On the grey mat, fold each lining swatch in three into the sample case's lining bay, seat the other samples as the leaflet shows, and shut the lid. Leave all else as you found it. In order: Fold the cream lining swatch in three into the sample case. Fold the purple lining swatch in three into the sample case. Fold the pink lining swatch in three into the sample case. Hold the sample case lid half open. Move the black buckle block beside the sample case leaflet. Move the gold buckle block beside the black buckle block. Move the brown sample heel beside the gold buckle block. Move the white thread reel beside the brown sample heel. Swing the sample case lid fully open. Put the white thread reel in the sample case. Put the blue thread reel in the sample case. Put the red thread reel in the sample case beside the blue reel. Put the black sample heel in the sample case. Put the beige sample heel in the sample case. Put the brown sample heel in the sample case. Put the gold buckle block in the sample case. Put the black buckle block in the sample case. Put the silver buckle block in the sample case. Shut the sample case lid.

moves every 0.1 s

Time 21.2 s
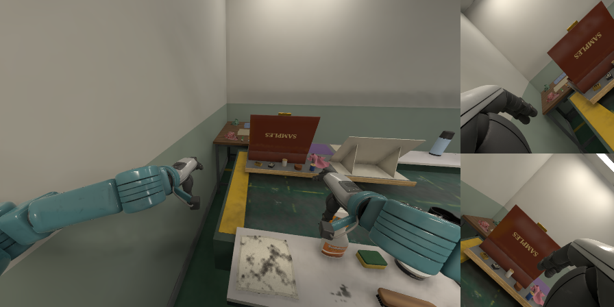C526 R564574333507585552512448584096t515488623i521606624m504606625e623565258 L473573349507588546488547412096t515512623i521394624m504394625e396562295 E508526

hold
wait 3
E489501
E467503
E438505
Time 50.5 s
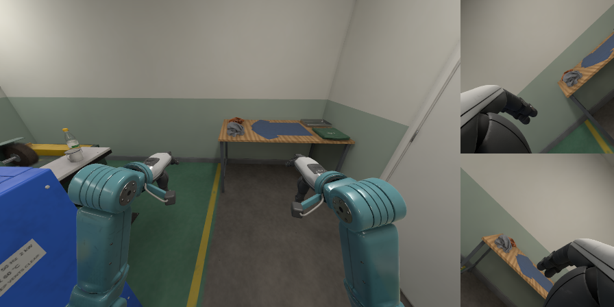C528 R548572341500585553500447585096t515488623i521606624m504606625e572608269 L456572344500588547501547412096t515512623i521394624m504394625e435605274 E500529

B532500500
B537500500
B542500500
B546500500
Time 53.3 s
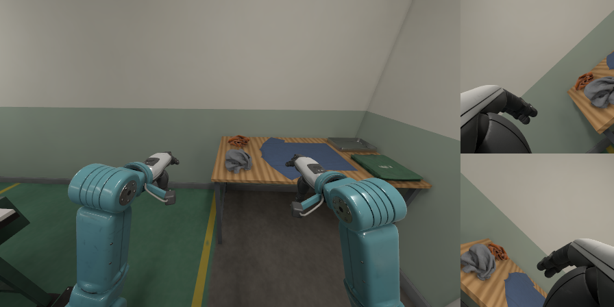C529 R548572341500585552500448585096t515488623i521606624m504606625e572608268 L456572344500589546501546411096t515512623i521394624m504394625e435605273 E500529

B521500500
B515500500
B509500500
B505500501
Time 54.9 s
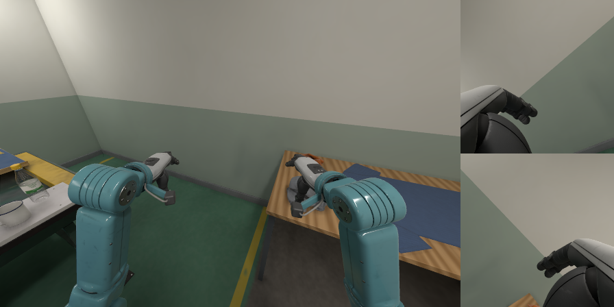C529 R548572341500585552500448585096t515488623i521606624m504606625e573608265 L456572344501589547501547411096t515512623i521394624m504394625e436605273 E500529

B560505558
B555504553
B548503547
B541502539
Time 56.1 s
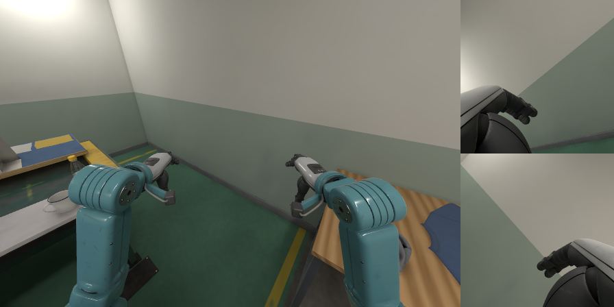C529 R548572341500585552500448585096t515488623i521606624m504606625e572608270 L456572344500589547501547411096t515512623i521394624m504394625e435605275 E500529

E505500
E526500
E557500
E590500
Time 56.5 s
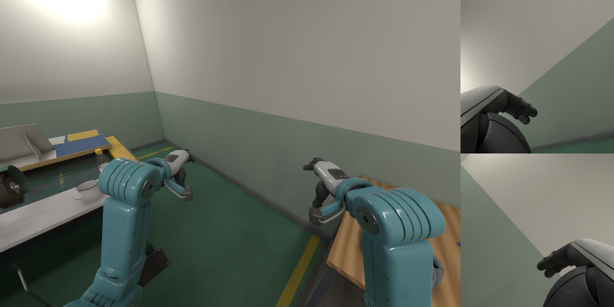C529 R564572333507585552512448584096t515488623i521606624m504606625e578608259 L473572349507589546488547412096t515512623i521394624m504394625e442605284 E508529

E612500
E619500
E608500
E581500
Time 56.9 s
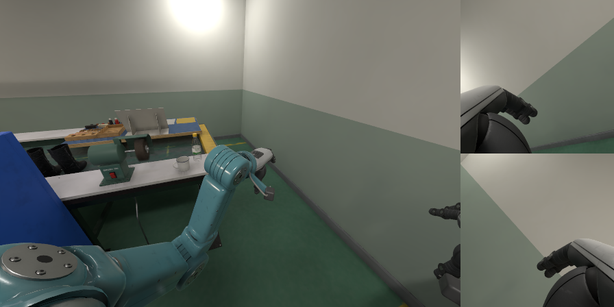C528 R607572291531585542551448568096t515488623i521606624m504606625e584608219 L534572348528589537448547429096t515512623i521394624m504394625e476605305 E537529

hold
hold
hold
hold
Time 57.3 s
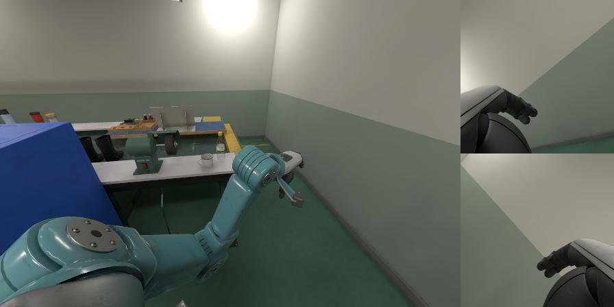C528 R613572279536585538558448562096t515488623i521606624m504606625e582608210 L547572343532589534440547435096t515512623i521394624m504394625e485605307 E543529

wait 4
B504500500
B511500501
B518501502
B525501503
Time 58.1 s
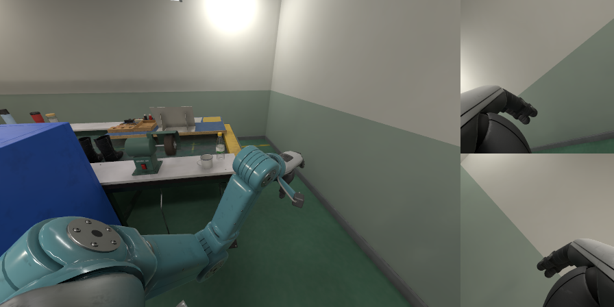C528 R613572279536585539558447562096t515488623i521606624m504606625e582608211 L547572344532588534440547435096t515512623i521394624m504394625e485605308 E543529

B531501503
B536501504
B542501504
B547501505
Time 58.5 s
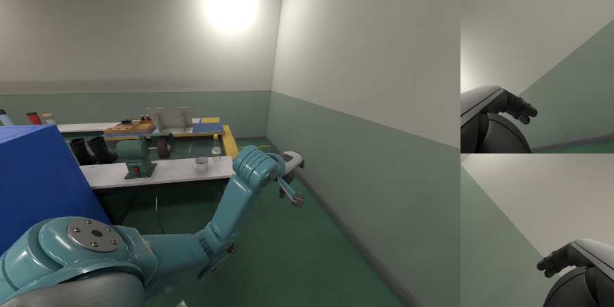C528 R613572279536585539558447562096t515488623i521606624m504606625e582608211 L547572344532588534440547435096t515512623i521394624m504394625e485605308 E543529

B552501505
B556502506
B559502506
B562502507
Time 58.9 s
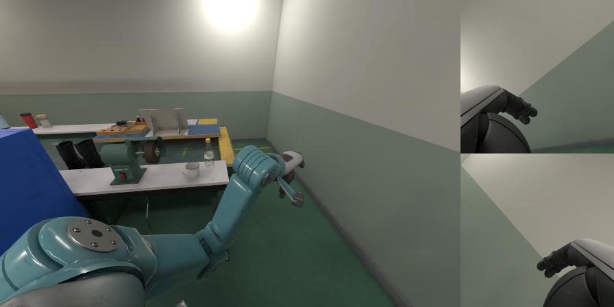C528 R613572279536585538558448562096t515488623i521606624m504606625e582608210 L547572343532588534440547435096t515512623i521394624m504394625e485605308 E543529

B566502507
B568502507
B570502507
B570502508
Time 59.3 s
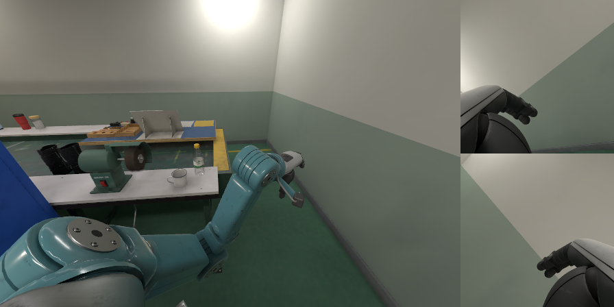C528 R613572279536585538558448562096t515488623i521606624m504606625e582608210 L547572343532589534440547435096t515512623i521394624m504394625e485605307 E543529

B571502508
B571502507
B570502507
B568502507
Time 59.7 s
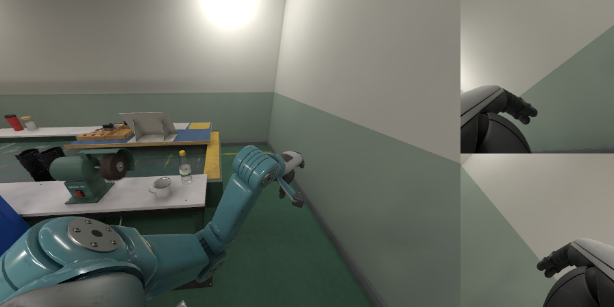C529 R613572279536585538558448562096t515488623i521606624m504606625e582608210 L547572343532589534440546435096t515512623i521394624m504394625e485605307 E543529

B566502507
B564502507
B561502507
B557502506
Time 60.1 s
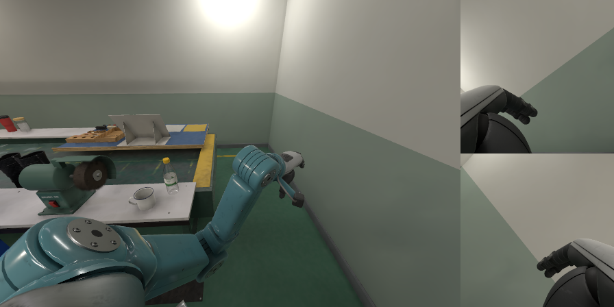C529 R613572279535585538558448563096t515488623i521606624m504606625e582608210 L547572343532589534440546435096t515512623i521394624m504394625e485605307 E543529

B553502505
B548501505
B543501505
B538501504
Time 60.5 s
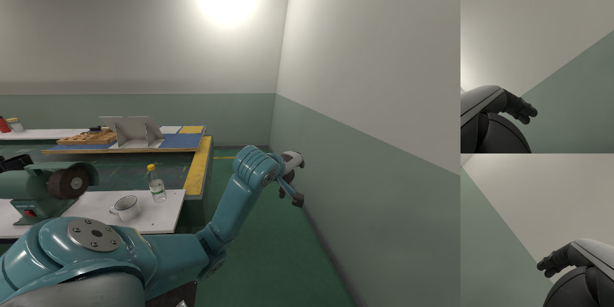C529 R613573279535585538558448563096t515488623i521606624m504606625e582608210 L547572343532589534440546435096t515512623i521394624m504394625e485605307 E543529

B532501503
B526501503
B520500502
B513500501
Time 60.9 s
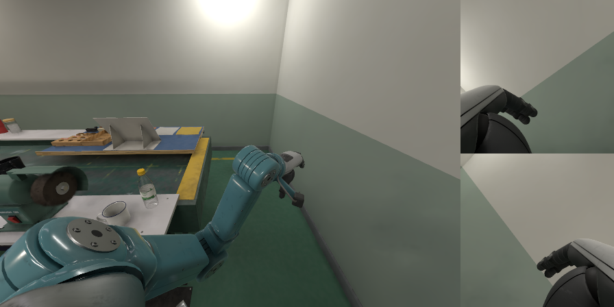C529 R613572278536585538558448563096t515488623i521606624m504606625e582608210 L547572343532589534440546435096t515512623i521394624m504394625e485605307 E543529

B507500501
hold
B504500502
B510500505
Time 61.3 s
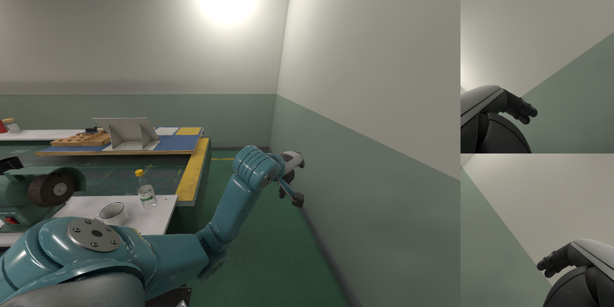C528 R613572279536585539558447562096t515488623i521606624m504606625e583608211 L547572344532588534440547435096t515512623i521394624m504394625e485605308 E543529

B517499509
B522498512
B527498514
B532498517
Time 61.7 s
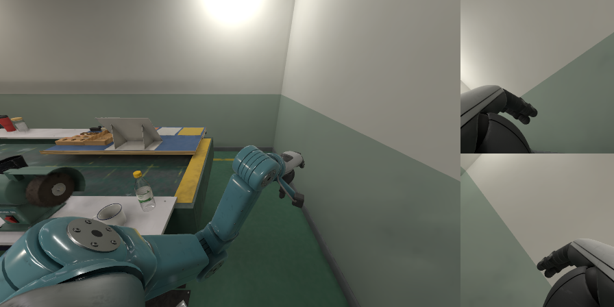C528 R613572279536585539558448562096t515488623i521606624m504606625e582608211 L547572344532588534440547435096t515512623i521394624m504394625e485605308 E543529

B536498519
B541498522
B545498524
B549498527
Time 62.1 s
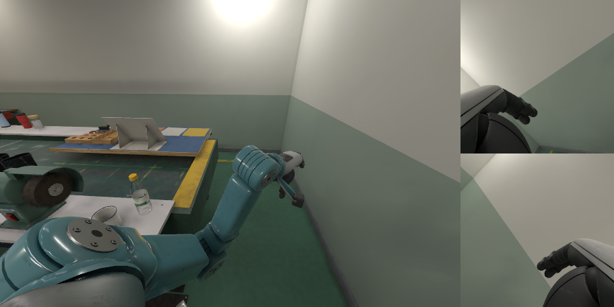C528 R613572279536585539558448562096t515488623i521606624m504606625e582608211 L547572344532588534440547435096t515512623i521394624m504394625e485605308 E543529

B553498529
B557497530
B560497532
B563497534
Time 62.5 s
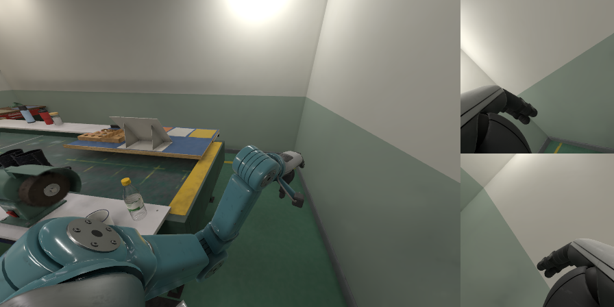C528 R613572279536585538558448562096t515488623i521606624m504606625e582608211 L547572344532588534440547435096t515512623i521394624m504394625e485605308 E543529

B565498535
B567498536
B569497537
B570497538
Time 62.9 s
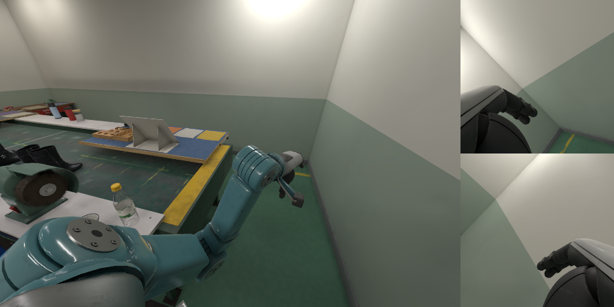C528 R613572279536585538558448562096t515488623i521606624m504606625e582608210 L547572343532588534440547435096t515512623i521394624m504394625e485605307 E543529

B571497538
B572497538
B573498539
B572498539
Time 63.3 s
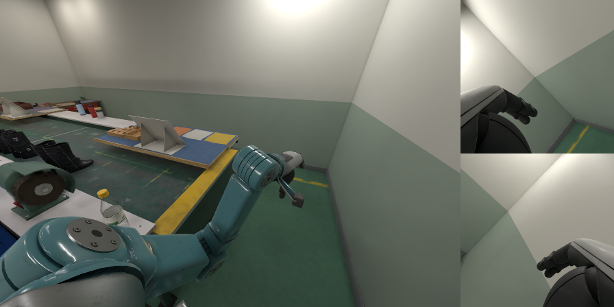C528 R613572279536585538558448562096t515488623i521606624m504606625e582608211 L547572344532588534440547435096t515512623i521394624m504394625e485605308 E543529

B571497538
B570497537
B569497537
B567497536
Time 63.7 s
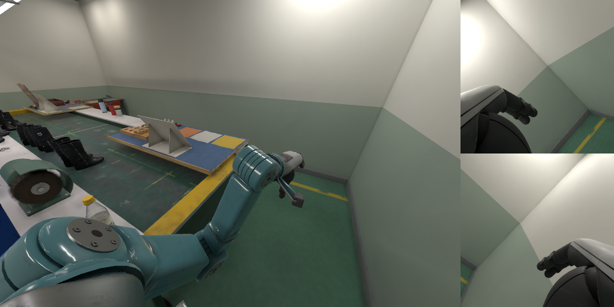C528 R613572279536585538558448562096t515488623i521606624m504606625e582608211 L547572344532589534440547435096t515512623i521394624m504394625e485605308 E543529

B564498535
B562498533
B559497532
B555497530
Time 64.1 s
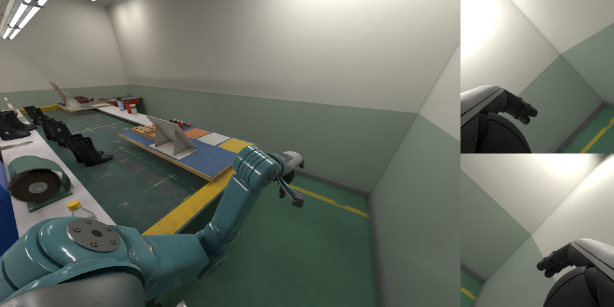C529 R613572279536585538558448563096t515488623i521606624m504606625e582608210 L547572343532589534440547435096t515512623i521394624m504394625e485605307 E543529

B552498528
B548498526
B544498523
B539498521
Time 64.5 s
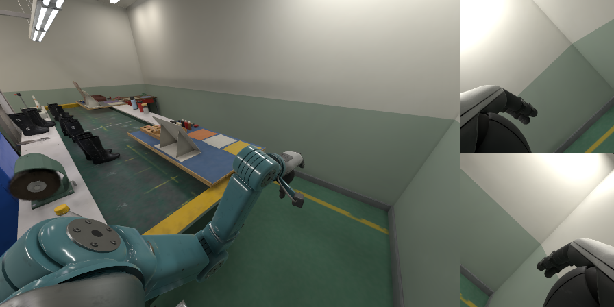C529 R613572278536585538558448563096t515488623i521606624m504606625e582608210 L547572343532589534440546435096t515512623i521394624m504394625e485605307 E543529

B535498519
B530498516
B525498513
B519499510
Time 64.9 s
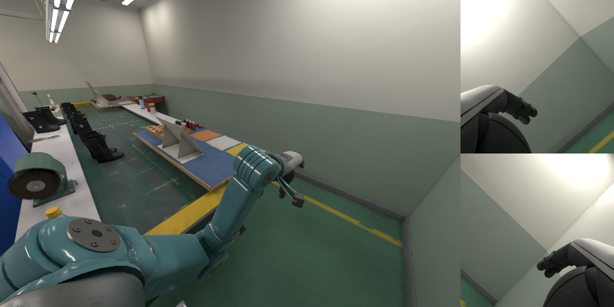C529 R613573278535585538558448563096t515488623i521606624m504606625e582608210 L547572343532589534440546435096t515512623i521394624m504394625e485605307 E543529

B514499508
B509499505
hold
B502500500
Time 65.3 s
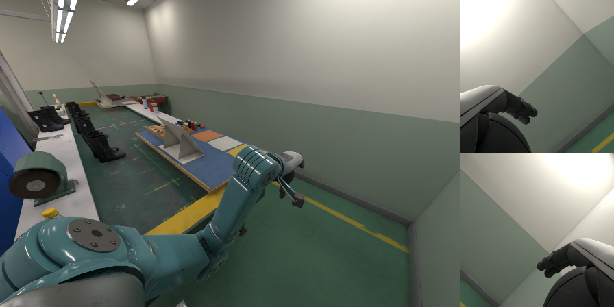C529 R613573279535585538558448563096t515488623i521606624m504606625e582608210 L547572343532589534440546435096t515512623i521394624m504394625e485605307 E543529

B505500500
B510500500
B515500500
B519500500
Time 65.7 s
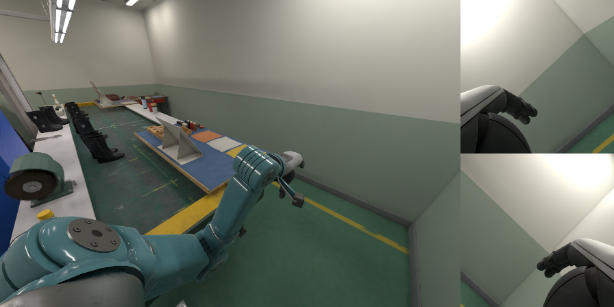C528 R613572279536585539558448562096t515488623i521606624m504606625e582608210 L547572343532588534440547435096t515512623i521394624m504394625e485605308 E543529

B523500500
B527500500
B531500500
B534500501
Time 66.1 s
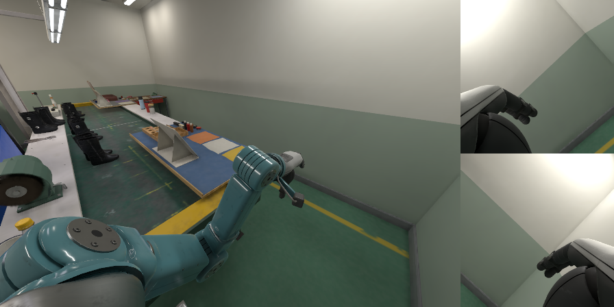C528 R613572279536585539558448562096t515488623i521606624m504606625e582608210 L547572344532588534440547435096t515512623i521394624m504394625e485605308 E543529

B537500501
B541500500
B545500500
B549500500
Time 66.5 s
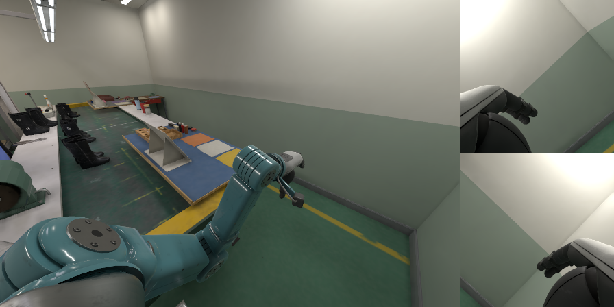C528 R613572279536585539558448562096t515488623i521606624m504606625e582608211 L547572344532588534440547435096t515512623i521394624m504394625e485605308 E543529

B552500500
B554500500
B556500500
B559500500
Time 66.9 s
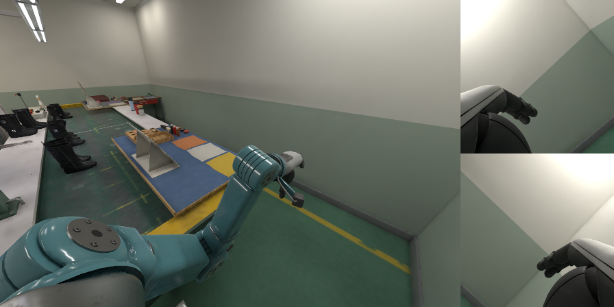C528 R613572279536585539558448562096t515488623i521606624m504606625e582608211 L547572344532588534440547435096t515512623i521394624m504394625e485605308 E543529

B562500500
B565500500
B566500500
B568500500
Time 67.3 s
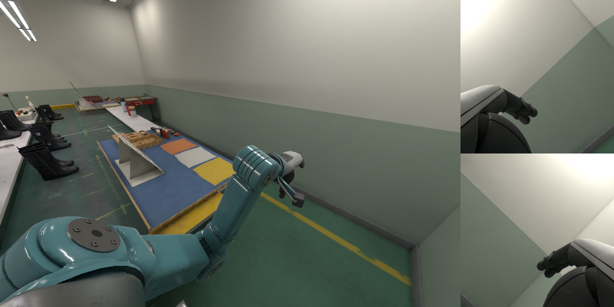C529 R613572279536585538558448562096t515488623i521606624m504606625e582608210 L547572343532589534440547435096t515512623i521394624m504394625e485605307 E543529

B569500501
B571500501
B572500500
B573500500
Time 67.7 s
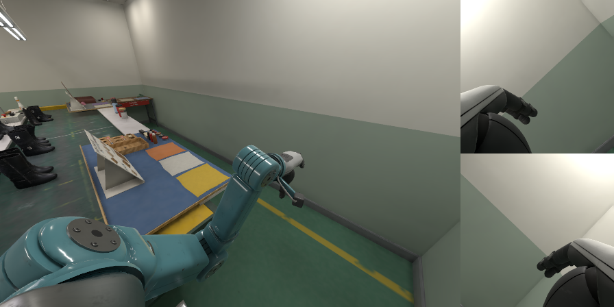C528 R613572279536585538558448562096t515488623i521606624m504606625e582608210 L547572343532589534440547435096t515512623i521394624m504394625e485605307 E543529

B573500500
B573500500
B573500500
B574500500
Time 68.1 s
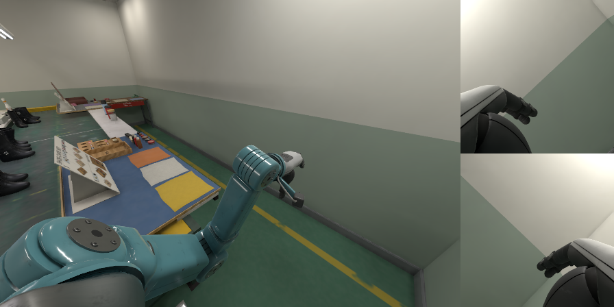C528 R613572279536585538558448562096t515488623i521606624m504606625e582608210 L547572343532589534440547435096t515512623i521394624m504394625e485605307 E543529

B573500500
B572500500
B572500501
B571500501
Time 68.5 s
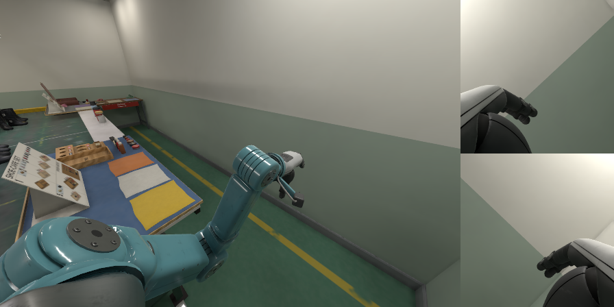C528 R613572279536585539558448562096t515488623i521606624m504606625e582608211 L547572344532589534440547435096t515512623i521394624m504394625e485605308 E543529

B569500500
B567500500
B565500500
B563500500
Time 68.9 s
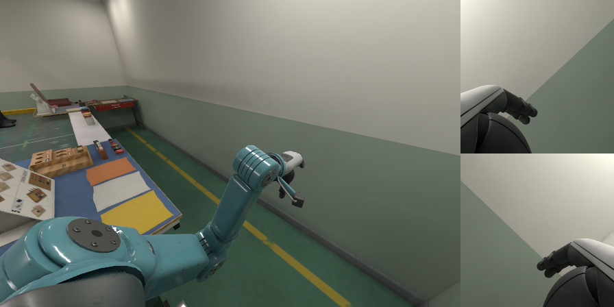C528 R613572279536585538558448562096t515488623i521606624m504606625e582608210 L547572343532589534440546435096t515512623i521394624m504394625e485605307 E543529

B562500500
B559500500
B556500500
B553500500
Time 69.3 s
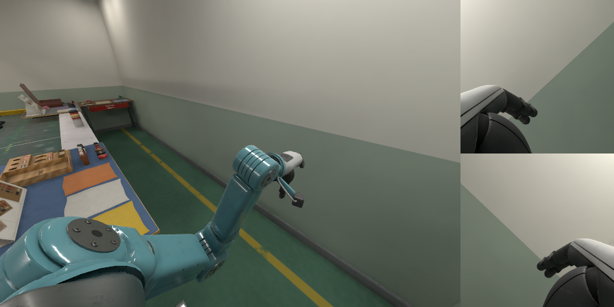C529 R613572279535585538558448563096t515488623i521606624m504606625e582608210 L547572343532589534440546435096t515512623i521394624m504394625e485605307 E543529

B551500500
B547500500
B544500501
B540500501
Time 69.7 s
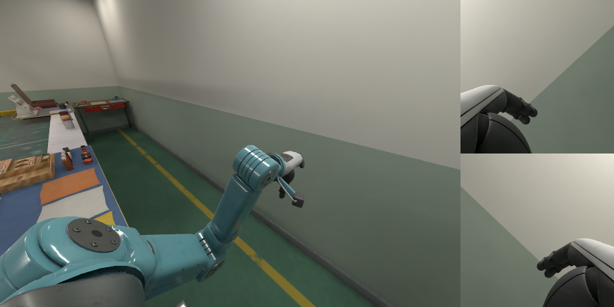C529 R613572279535585538558448563096t515488623i521606624m504606625e582608210 L547572343532589534440546435096t515512623i521394624m504394625e485605307 E543529

B537500500
B533500500
B529500500
B525500500
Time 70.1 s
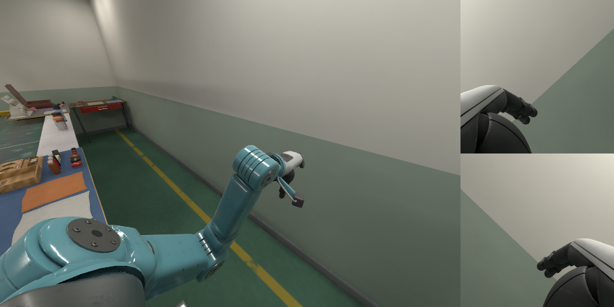C529 R613573279535585538558448563096t515488623i521606624m504606625e582608210 L547572343532589534440546435096t515512623i521394624m504394625e485605307 E543529

B521500500
B517500500
B513500500
B509500500
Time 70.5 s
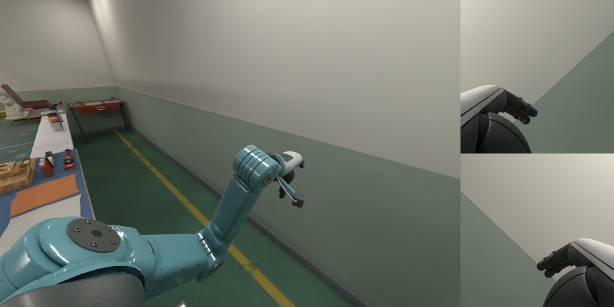C529 R613572279535585538558448563096t515488623i521606624m504606625e582608210 L547572343532589534440546435096t515512623i521394624m504394625e485605307 E543529

B505500500
B504499502
B510499510
B521498521
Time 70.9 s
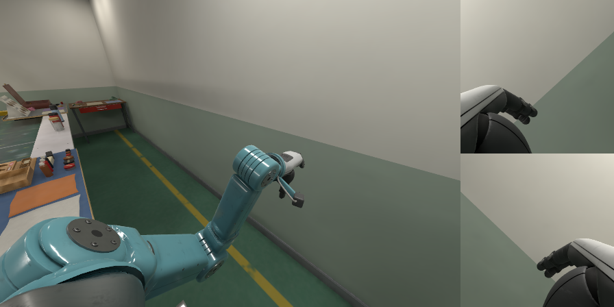C528 R613572279536585539558447562096t515488623i521606624m504606625e583608211 L547572344532588534440547435096t515512623i521394624m504394625e485605308 E543529

B534498532
B544498541
B552497548
B557497554
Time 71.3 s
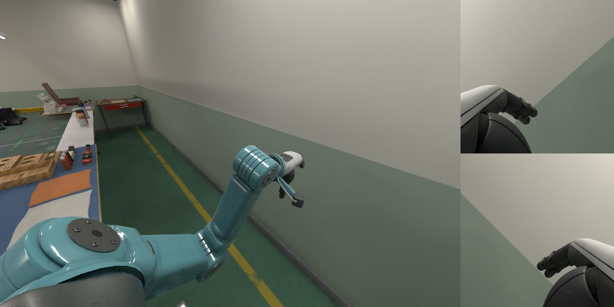C528 R613572279536585538558448562096t515488623i521606624m504606625e582608211 L547572344532588534440547435096t515512623i521394624m504394625e485605308 E543529

B561497558
B563498560
B563498560
B561498558
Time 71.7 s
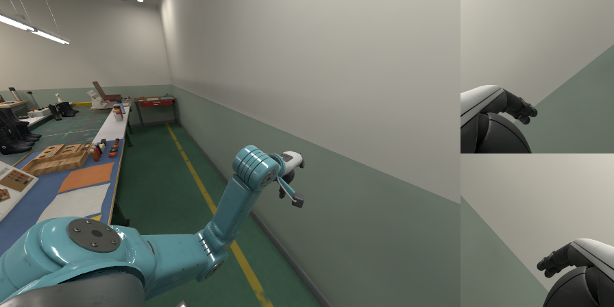C529 R613573279536585538558448563096t515488623i521606624m504606625e582608210 L547572343532589534440547435096t515512623i521394624m504394625e485605307 E543529

B557498554
B550498548
B541498540
B532498531
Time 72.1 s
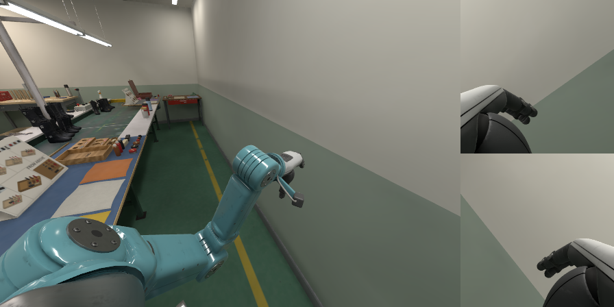C529 R613573278535585538558448563096t515488623i521606624m504606625e582607210 L547572343532589534440546435096t515512623i521394624m504394625e484605307 E543529

B521498520
B510499509
hold
hold
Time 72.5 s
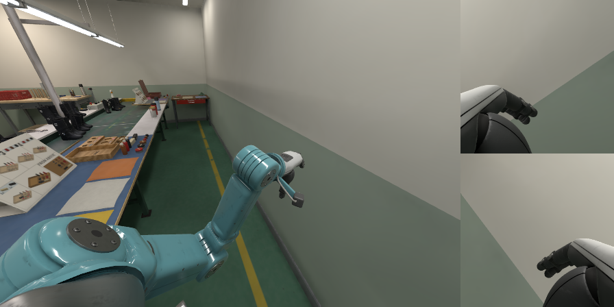C529 R613572279535585538558448563096t515488623i521606624m504606625e582608210 L547572343532589534440546435096t515512623i521394624m504394625e485605307 E543529

hold
hold
hold
hold
